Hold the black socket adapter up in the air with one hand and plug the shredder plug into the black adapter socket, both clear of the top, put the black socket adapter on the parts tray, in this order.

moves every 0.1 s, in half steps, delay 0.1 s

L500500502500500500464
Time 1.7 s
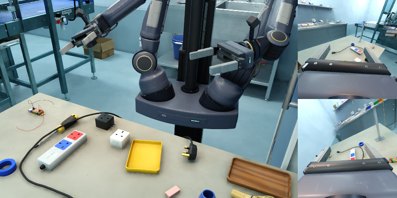C529 R429574476469514406416543534110e511521532 L533564416405511470471504596110e622525496

L496502504500502500500
L487508507500504498500
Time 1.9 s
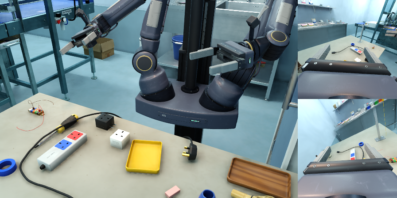C529 R429574476469514406416543534110e511521532 L533564416405511471471504596110e622525496

R500498502 L472520515499508494500
L455534524499514490500
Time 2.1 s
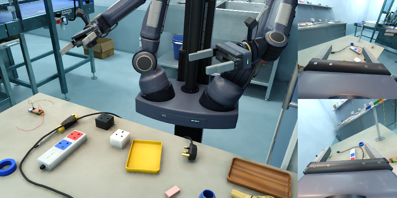C529 R429574476469514406416543534110e511521532 L530566417405513473474504596084e621525494

L439548532499518486500
L428556537500520484500
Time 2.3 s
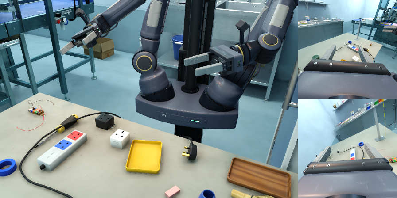C529 R429574476469514406416543534110e511521532 L526570420404516478479505598074e620525492

L424562541500524482500
L426564539500524482500
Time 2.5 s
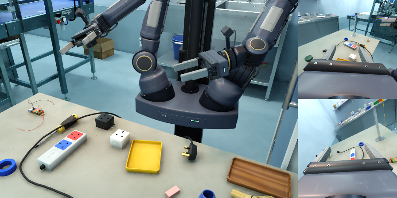C529 R429574476469514406416543534110e511521532 L516578425404524488489507599074e616524483

L424568541500524484500
L426568541500522484500
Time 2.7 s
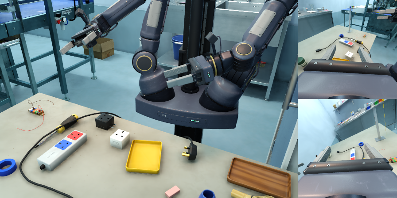C529 R429574476469514406416543534110e511521532 L507585429405530497499507600074e610524475

L430568539500522484500
L432566540500522484500
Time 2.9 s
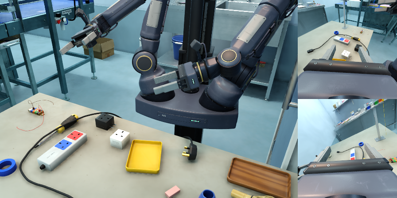C529 R429574476469514406416543534110e511521532 L499593433407536505508507599074e604525468

L432570538500522484500
L430572539500522484500
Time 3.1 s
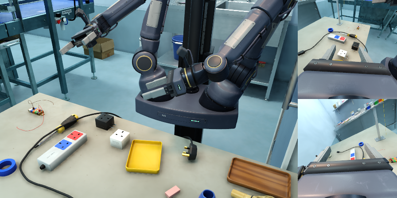C529 R429574476469514406416543534110e511521532 L494598436409540510514507599074e600525465

L432572538500522484500
L434572538500522484500
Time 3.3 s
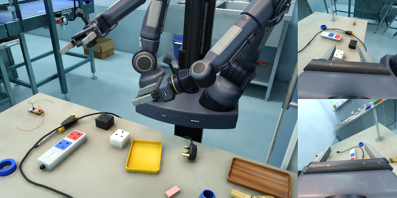C529 R428574476469514406416543534110e511521532 L484608441414547520525505597074e588529455

L434572538500522484500
L436572536499520486500
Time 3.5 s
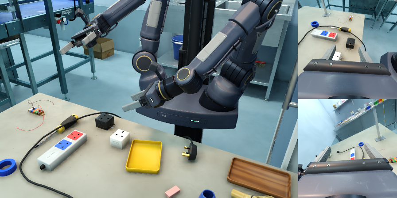C529 R428574476469514406416543534110e511521532 L479615444418551525531504595074e583531453

L443568533499518486500
L453558528499516488500
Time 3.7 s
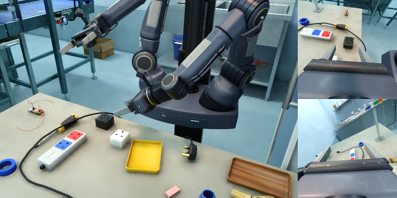C529 R428574476469514406416543534110e511521532 L470624448424556532540502592074e568537448

L464544521499512492500
L479528514499508494500
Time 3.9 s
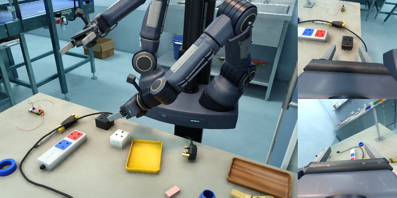C529 R428574476469514406416543534110e511521532 L466630451428559536545500589074e561540448

L491514507
hold
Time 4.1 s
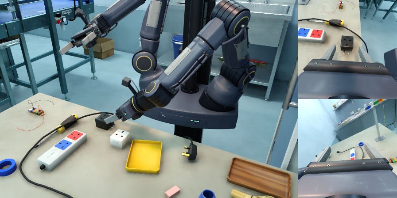C529 R428574476469514406416543534110e511521532 L464632452429560537547500589074e559541448

hold
L502498502
hold
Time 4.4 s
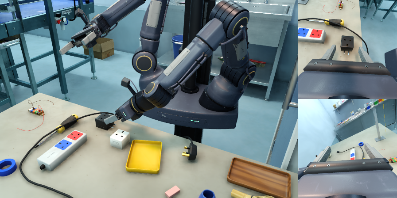C529 R428574476469514406416543534110e511521532 L464632452429560537546500589074e559541448

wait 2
L504496502
hold
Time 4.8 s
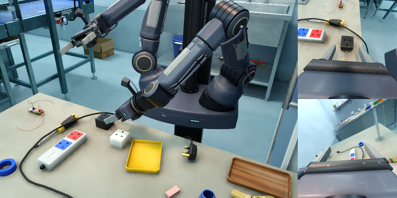C529 R428574476469514406416543534110e511521532 L464632452429560537546500589074e559541448

hold
L500500502
L498504502
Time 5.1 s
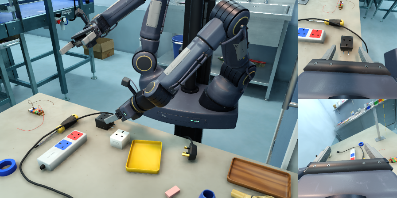C529 R428574476469514406416543534110e511521532 L464631452429560537546500589074e559541448

L493510505
L485522509
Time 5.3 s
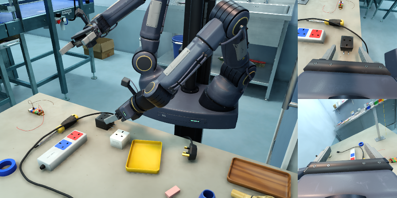C529 R428574476469514406416543534110e511521532 L464632452429560537546500589074e558542447

L477534514
L475538514
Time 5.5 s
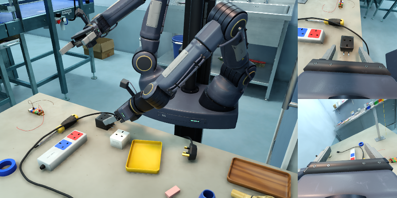C529 R428574476469514406416543534110e511521532 L462635453429560537546500589074e555545446

L477536514
L483528510e474520495
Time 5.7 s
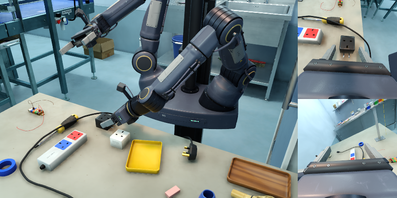C529 R428574476469514406416543534110e511521532 L459639454429560537546500589074e553546445

L489516507
hold
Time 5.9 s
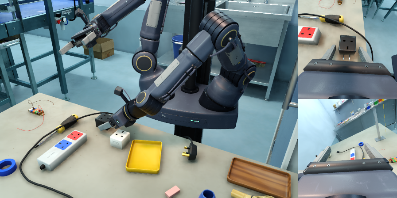C529 R428574476469514406416543534110e511521532 L457642455429560537546500589074e550549444

hold
L502498502
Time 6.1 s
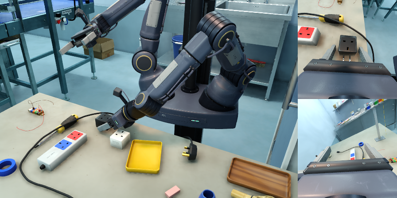C529 R428574476469514406416543534110e511521532 L456643455429560537546500589074e550550444

L502500502500500500460
L502500502500500500460
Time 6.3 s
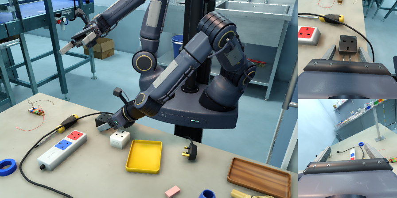C529 R428574476469514406416543534110e511521532 L456643455429560537546500589074e550550444

L502498500500500500460
hold
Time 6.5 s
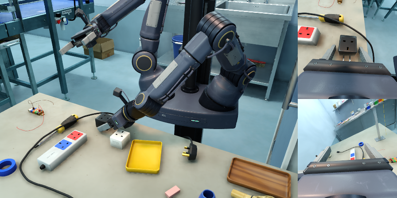C529 R428574476469514406416543534110e511521532 L456643455429560537546500589063e549550444

L502498502500500500460
L502498502500500500460
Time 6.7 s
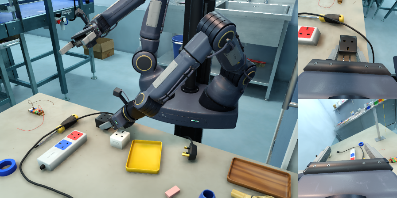C529 R428574476469514406416543534110e511521532 L456643455429560537546500589050e549550444

L502498502500500500490
L502498502500500500490
L502498500500500500490
hold
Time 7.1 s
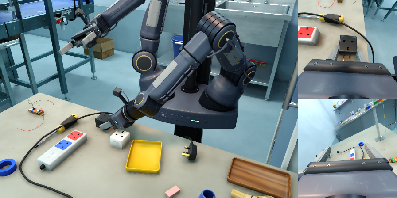C529 R428574476469514406416543534110e511521532 L456643455429560537546500589050e549550444

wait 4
R504498502500500500460 L502490500
R504500500500498502460 L502478498
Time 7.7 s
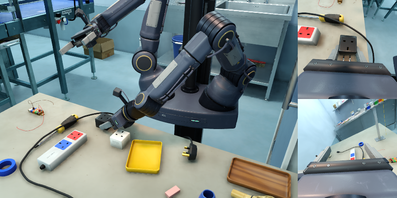C529 R428574476469514406416543534110e511521532 L456643455430560537546500589050e550549445

R511506493504494504460 L503458492
R520512482509490509460 L506440484498500502500
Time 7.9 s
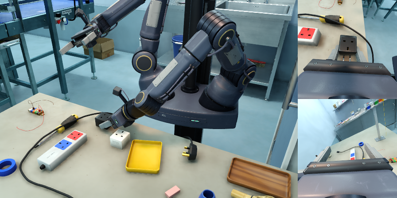C529 R429574476470514406415542533098e510521532 L456640455430560537546500589050e551547447

R534522465515482513473 L515424473
R547532454520474520500 L524420460498500502500
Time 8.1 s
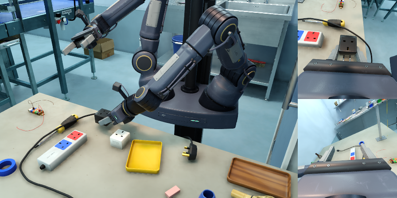C529 R431576473474517405412537531070e510521533 L457633453429560537546501589050e554542449

R555540447526468525500 L535422447496500502500
R564544444528464527500e493502507 L546428438496500504500
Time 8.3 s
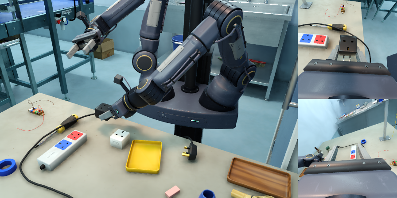C529 R436580468482524404407527524064e509521534 L460624448429560536546502589050e559538452

R568544444528464527500e493502505 L553436433496500504500
R570544445530464527500e493500507 L555440431496500504500
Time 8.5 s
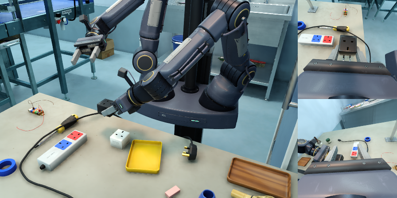C529 R443585461493532406402516513064e509521535 L465617441428560535546504589050e564536452

R572544447530464527500e491500509 L555440433496502504500
R573544449528464527500e487500507 L557442433494502503500
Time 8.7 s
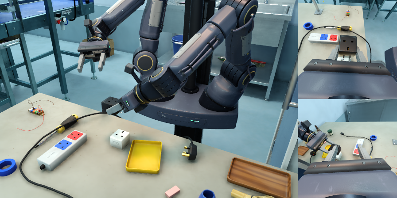C529 R449589456500540408400507504064e508521535 L470612435427560534546505589050e567535452

R577544449528464527500e483498504 L557444433494500501500
R577542451530464527500e478496498 L555444433496500502500
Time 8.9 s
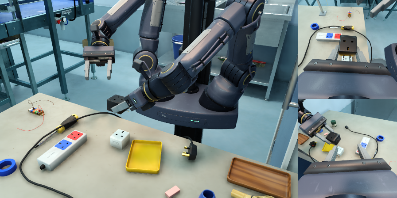C529 R459595449509552415401495487064e506521537 L477604425427560533547509588050e573533452

R579544451530464527500e473496489 L557444431496500504500
R583544452530462527500e472496477 L559444429494500503500
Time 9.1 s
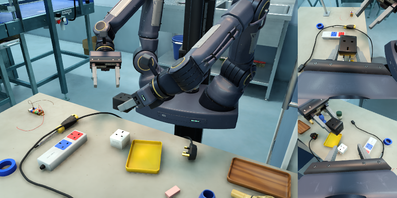C529 R467600444514562423405487472064e503520536 L483599418427560532546510588050e577532452

R585540456528464527500e481496464 L557446431494500503500
R580536458526466525500e507496446 L555450435496500504500
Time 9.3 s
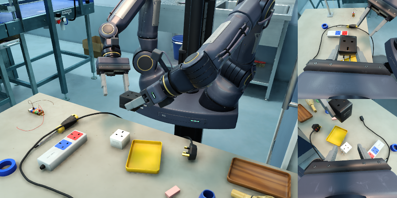C529 R476605438518572433411482457064e501520532 L490593410426560530546513588050e579533451

R582536458526466525500e541502426 L557450433496500504500
R586538458528466527500e571512414 L561448432496500504500
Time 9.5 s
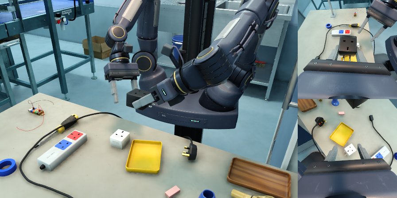C529 R485609433518579442419478445064e505520524 L495587403425559529546515588050e581533449

R590538461528466527500e589524416 L561448432494500503500
R588536462528466525500 L559452433494500503500
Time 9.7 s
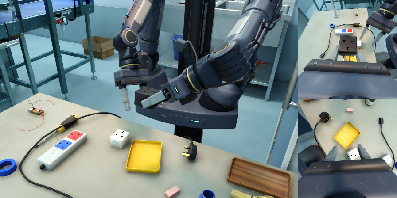C529 R494613428516587453430476433064e514522515 L502582395424559528546517587050e583535447

R588534464526466523500 L552458441496502504500
R588534464526468523500 L545464450
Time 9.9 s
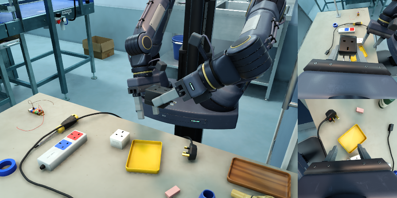C529 R501616425514591461439477424064e520524511 L507578389424559527546519587050e584536445

R588532466524468522500 L529474467498500502500
R587530468524468522500 L518482480
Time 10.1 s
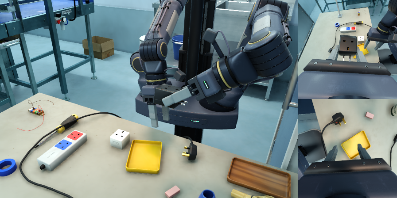C529 R514621420508596475454481413064e533533501 L513573382423558527546520586050e584540440

R587528470524468522500 L507490493
R587528468524470522500
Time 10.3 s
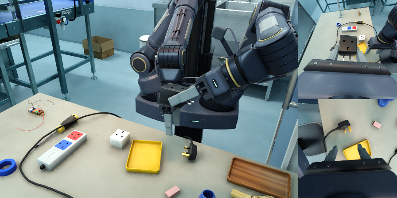C529 R523624417502599484466486407064e540539496 L515572380423558526546521586050e584540439

R579524472520474520500
R567520476517478516500
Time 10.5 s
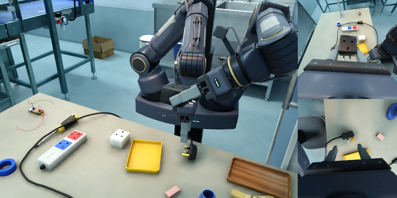C529 R533627413494600493477492403064e546547490 L515572380423558526546521586050e584540440

R550514485513482511500
R529508491507490507500
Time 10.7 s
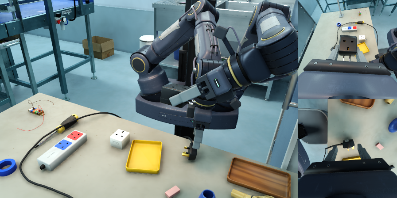C529 R540630411489599499486497401064e549552487 L515572380423558526546521586050e584540440

R512502497502496502500
hold
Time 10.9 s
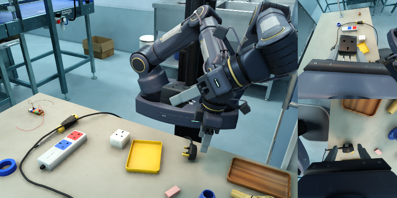C529 R542630410487599500488499401064e549553486 L515572380423558526546521586050e584540440

R500498502
hold
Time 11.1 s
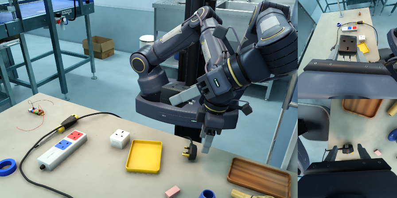C529 R542630410487599500489499401064e549553486 L515572380423558526546521586050e584540440

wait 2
R498496502
L496498504
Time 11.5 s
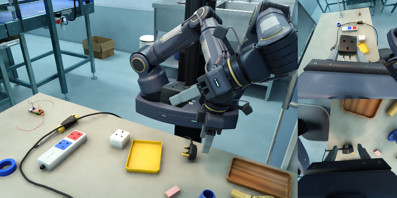C529 R542630410487599500488499401064e549553486 L515572380423558526546521586050e584540440

R498496504
R498498504
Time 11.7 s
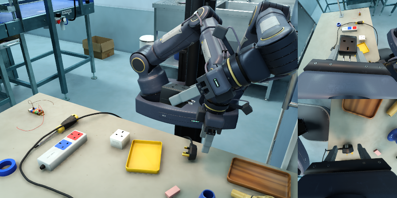C529 R542630410487599500488499401064e549553486 L515572380423558527546521586050e584540440

hold
hold
R496506502e493498493
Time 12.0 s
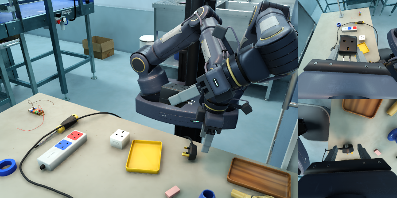C529 R542630410487599500488499401064e549553486 L515572380423558526546521586050e584540440

R494514501
R488528503
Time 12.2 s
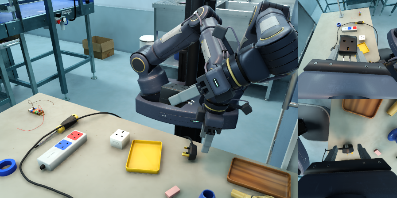C529 R542631410487599500488499401064e548553485 L515572380423558526546521586050e584541440

R483540504
R482546504
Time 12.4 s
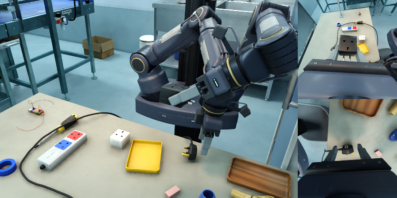C529 R540635410487599500488499401064e549554485 L515572380423558526546521586050e584541440

R484544502500500498500
R488532503
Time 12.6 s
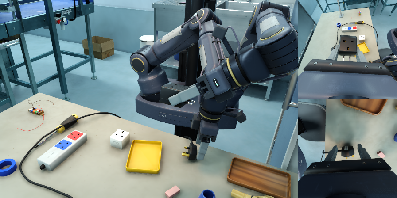C529 R539640410487599500488499401064e549555483 L515572380423558526546521586050e584540440

R492522503
R496508502
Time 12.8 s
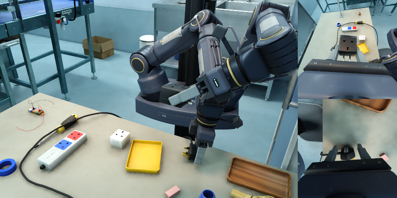C529 R537643410488599501488499401064e549556482 L515572380423558526546521586050e584540440

hold
hold
